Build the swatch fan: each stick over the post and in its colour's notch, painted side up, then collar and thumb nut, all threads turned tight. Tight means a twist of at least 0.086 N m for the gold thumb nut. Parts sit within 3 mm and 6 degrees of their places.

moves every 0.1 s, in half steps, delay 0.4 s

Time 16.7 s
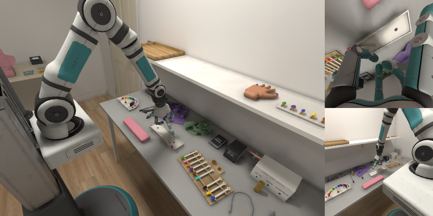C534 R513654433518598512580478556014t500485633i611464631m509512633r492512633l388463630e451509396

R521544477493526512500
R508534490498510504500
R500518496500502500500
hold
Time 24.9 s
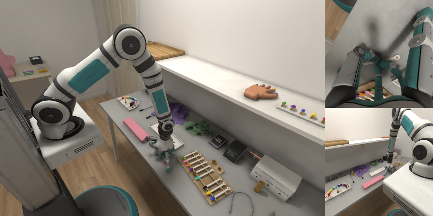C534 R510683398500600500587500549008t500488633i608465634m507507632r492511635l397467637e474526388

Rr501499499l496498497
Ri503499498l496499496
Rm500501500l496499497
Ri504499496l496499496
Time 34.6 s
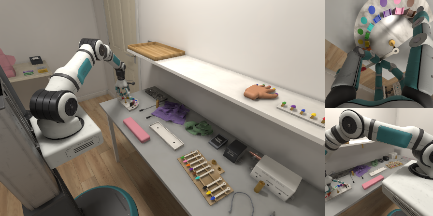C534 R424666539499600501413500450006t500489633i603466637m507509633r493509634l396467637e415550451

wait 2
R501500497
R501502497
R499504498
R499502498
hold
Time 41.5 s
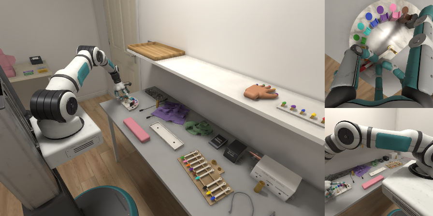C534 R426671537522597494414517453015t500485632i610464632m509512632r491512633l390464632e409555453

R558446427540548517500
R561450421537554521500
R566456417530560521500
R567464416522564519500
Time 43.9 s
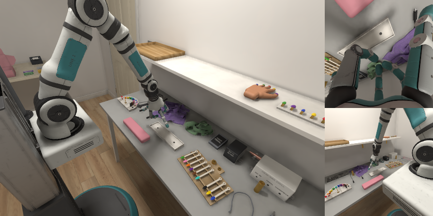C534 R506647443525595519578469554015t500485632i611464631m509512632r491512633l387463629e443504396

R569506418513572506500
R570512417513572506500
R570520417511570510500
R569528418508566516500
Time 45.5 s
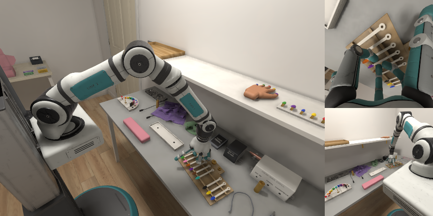C534 R555672384500600500547500412015t500485632i611464631m509512632r491512633l387463629e483537377

hold
hold
R497498502
R495498503
hold
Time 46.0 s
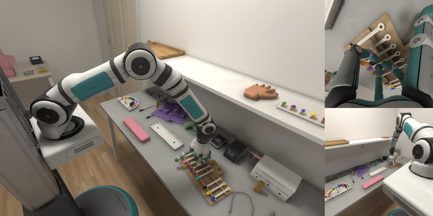C534 R555673384500600500547500412015t500485632i611464631m509512632r491512633l387463629e484538377

hold
hold
hold
hold
hold
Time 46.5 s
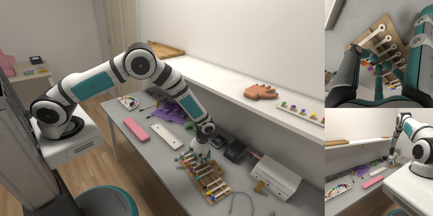C534 R555673385500600500547500412015t500485632i611464631m509512632r491512633l387463629e484538377

R500510500
R500522500500502500500
R500528500
R497524499
R497512499
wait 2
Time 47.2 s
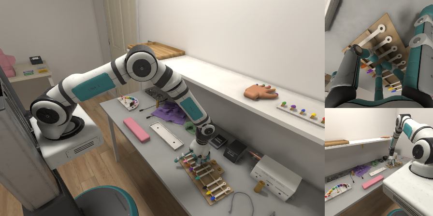C534 R555677385500600500546500411015t500485632i611464631m509512632r491512633l387463629e485541377

Rt500501500i502499498m499499500r501498500
Rt500505500m497496500r503496500
Rr503496500
Rt500505500m497496500r503496499
Rt500505500m497496500r503495499
Rt500501500m499499500r501499499
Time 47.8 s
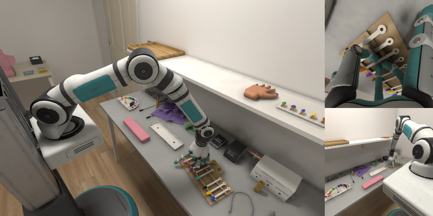C534 R555679385500600500546500411014t500485632i611464631m509512632r491512633l387463629e486542377

Rt500502498i500500499m499499498r502498498l503501503
R499494498t500502497i499500501l505502504
R500486500i498500501l505502505
R498478501i499500500l506502505
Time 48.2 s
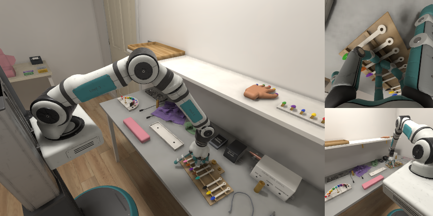C534 R555679385500600500546500411006t500489634i611464631m507509634r493509634l387463629e486542377

R497476499r501498498
R497478499i496501503l502501502
R497482499l502501501
R498488501
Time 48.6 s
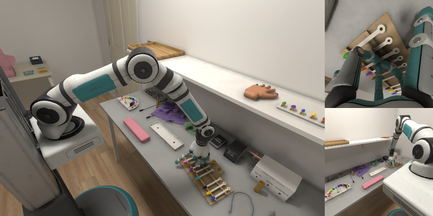C534 R555677385500600500546500411006t500489633i608465634m507509633r493509634l392465633e485541377

Rl500499500
Ri499501501l501500500
hold
R497494499l501500500
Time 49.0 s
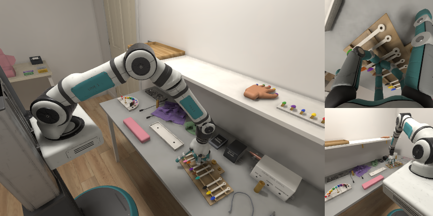C534 R555673385500600500546500411007t500489633i604466636m507509633r493509633l396467637e484538377

R495478503500498500500l499500500
R488462510501492497500
R470450531500480493500
R453444552501468487500
R441440567501458480500l499499499
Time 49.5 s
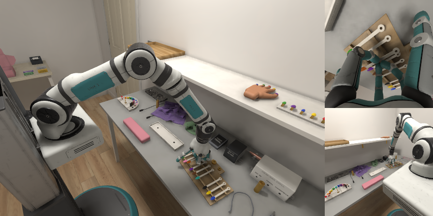C534 R555673385500600500546500411007t500489633i603466637m507509633r493509633l397466636e483537377

R437442572502452473500
R433446574500448471500
R432452575500444474500
R431462578498440478500
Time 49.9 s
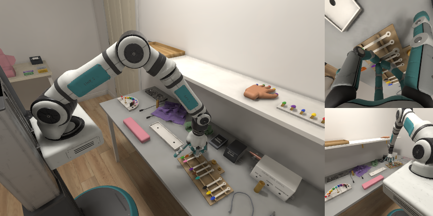C534 R548662393507600501561497421007t500489633i603467637m507509633r493509633l396466637e473523381

R430470580494436483500
R431478582491434489500
R430484583488432493500t500502498r501499499
R431492582487430494500
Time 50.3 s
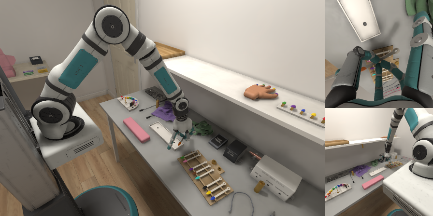C534 R535651410526596508585481451007t500489633i603467637m507509633r493509633l394465635e457509386

R430496580487428494500
R430498580487428494500
R432500579488428493500
R435500577487426491500
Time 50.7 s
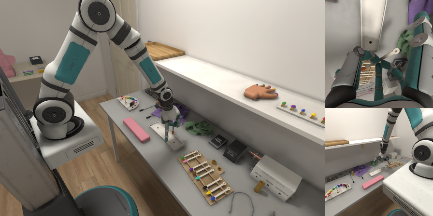C534 R520647428528595514596471500007t500489633i603467637m507509633r493509633l394465635e448505392

R436498574489426490500
R434498575489428490500
R436498574491428489500
R437498576490426488500
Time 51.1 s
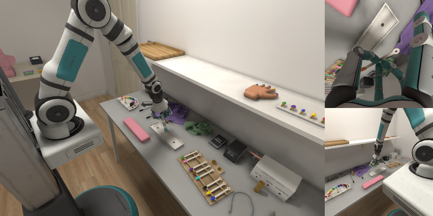C534 R505647446525595519579469552007t500489632i603467637m507509633r493509633l394465635e442505398

R436498574490426488500
R436498574491428487500
R436498574492428488500
R435498577493428485500
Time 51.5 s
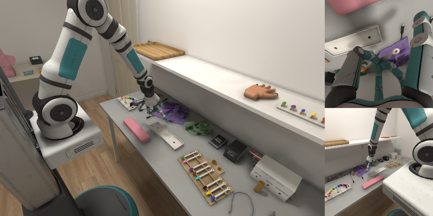C534 R493647461521595522543470585007t500489632i603467637m507510633r493509633l394465635e438505403

R434498578493428485500
R432498579493428485500
R432498579495428484500
R430502580496428483500
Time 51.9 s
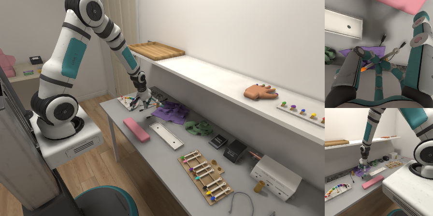C534 R477647480517595526482477596007t500489632i603467637m507510633r493509633l394465635e432507411

R431504582495430484500
R431510582491434489500
R431516582486436493500
R433522581480438494500
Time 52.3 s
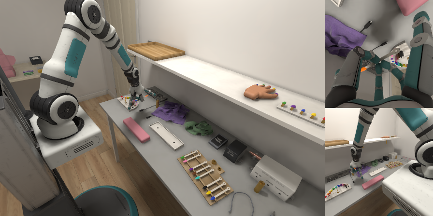C534 R464647496514595529438485577007t500489632i603467637m507510633r493509633l394465635e428510417

R435526580475442497500
R437532576474448500500
R441536571475454502500
R445538566479460501500
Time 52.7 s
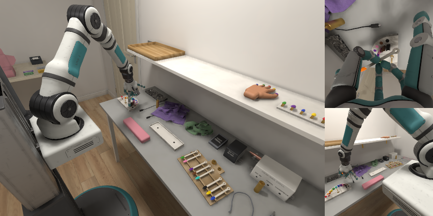C534 R447650516507596525406498533007t500489632i603467637m507510633r493509633l394465635e423520432

R451538560485466503500
R465534542492476503500
R481526522498486501500
R493514507
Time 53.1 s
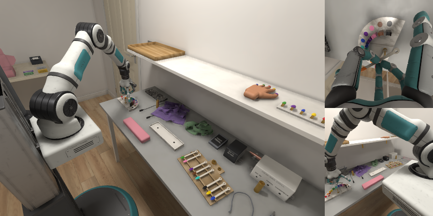C534 R434658532501600507400501495007t500489632i603467637m507510633r493509633l394465635e419540446

R498504501
hold
hold
hold
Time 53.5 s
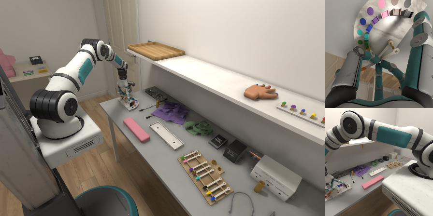C534 R427666540499600500402499479007t500489632i603467637m507510633r493509633l394465635e416552452

hold
R502496496
R503496493
hold
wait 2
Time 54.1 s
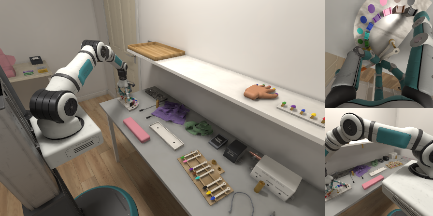C534 R427666541499600501402499480007t500489632i603467637m507510633r493509633l394465635e417552452

hold
Rm498498498
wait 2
R501500497
R501502497
R501504497
hold
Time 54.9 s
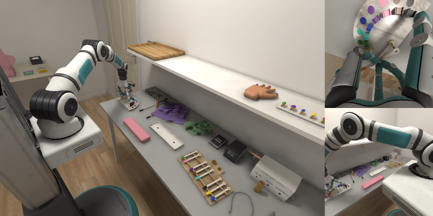C534 R427666540499600501402499480007t500489632i603467637m507510633r493509633l394465635e417551452

R501502497
hold
R499500498
R499500498r502498498
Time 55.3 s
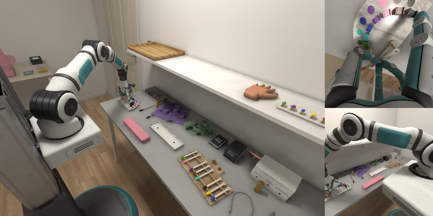C534 R427667540499600501402499480007t500489632i603467637m507510633r493509633l394465635e417552452

hold
hold
hold
hold
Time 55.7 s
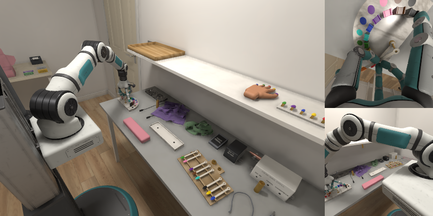C534 R427668540499600501402499480007t500489632i603467637m507510633r493509633l394465635e417553452

hold
hold
R500498496
hold
hold
R499498498
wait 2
R501498497
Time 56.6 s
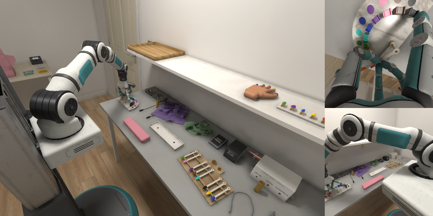C534 R427668540499600501402499480007t500489632i603467637m507510633r493509633l394465635e417553452

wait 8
R501500497498500497500
R501502497494498494500
R498504497492498495500
R499504498492500495500
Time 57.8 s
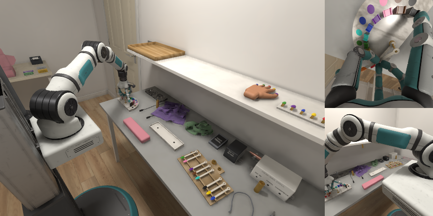C534 R427668540499600501402499480007t500489632i603467637m507510633r493509633l394465635e417553452

R499506498492500495500
R498504497492500495500
R500504496492500495500
R501504497492500495500
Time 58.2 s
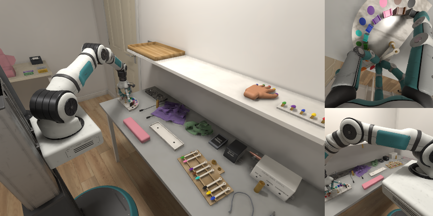C534 R427669540503600496402502479007t500489632i603467637m507509633r493509633l394465635e416557453

R499506498492500495500
R498504497492498495500
R500504496492498495500
R501506497492500495500
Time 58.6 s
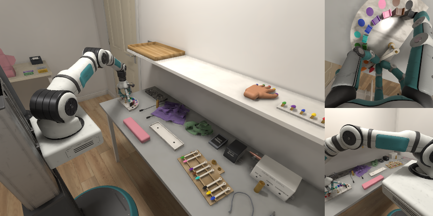C534 R427671540506599490402504479007t500489632i603467637m507510633r493509633l394465635e415563455

R501508497494500494500
R500510496495500496500
hold
hold
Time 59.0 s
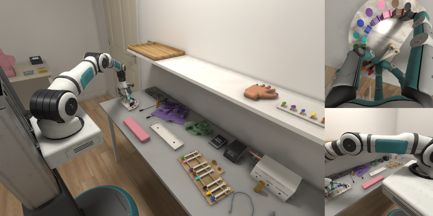C534 R427673540510598484403506478007t500489632i603467637m507509633r493509633l394465635e414571456

hold
Rt500501499m499499499r501499499
Rt500501500m500499500r501500500
Rt500499500m500501500r500501500
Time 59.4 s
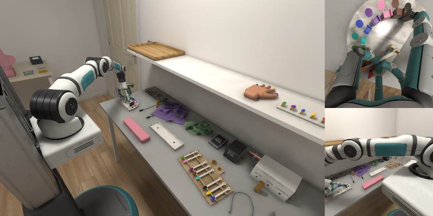C534 R427674540511598482403507478007t500489632i603467637m507509633r493509633l394465635e413574456

Rm501501500r499501500
Rt500498500m501502500r499502500
Rt500496500i504499497m501502500r498503500l497499497
Rt500497500i507498495r499502499l495499496
Ri507497494l494499495
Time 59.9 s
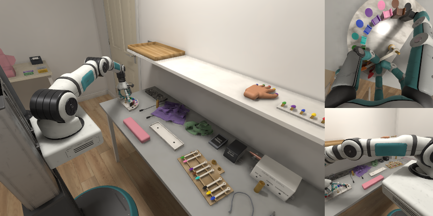C534 R427674540511598482403507478008t500489632i603467637m508510633r493510634l394465635e413574456

Ri506498495
Rl498499498
Ri502499498
Rl498499498
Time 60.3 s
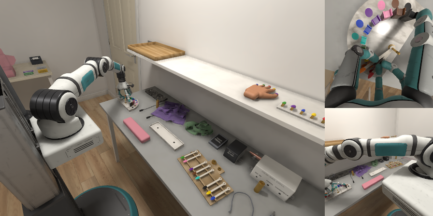C534 R427674540511598482403507478013t500485633i609465633m508512633r491512633l390464632e413574456

hold
Ri502500498
Ri503499497
R503488493502502499500
R507470488503504501500
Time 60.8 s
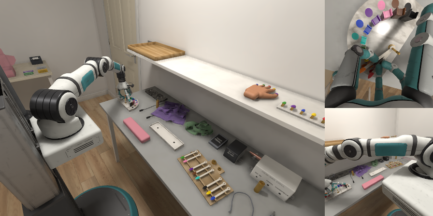C534 R427674540511598482403507478013t500485633i611464631m509512633r491512633l388463630e413574456

R515458479507508500500
R522460467512514500500
R526462459516516499500
R530462457519518500500
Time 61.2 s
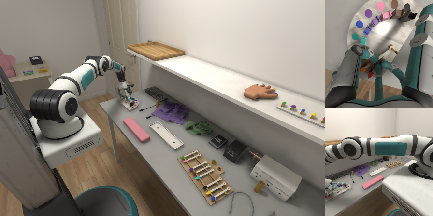C534 R428672539511598483403507479013t500485633i611464630m509512633r491512633l387463629e413570456

R532460453524520501500
R536460448528522503500
R538458445533524503500
R545456433535532503500
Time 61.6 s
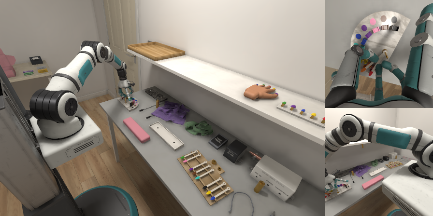C534 R433664532510599493401509491013t500485633i612464630m508512633r491512633l387463629e416548450

R552456422539538506500
R559460414533544507500
R564466411524548508500
R564476411514552510500
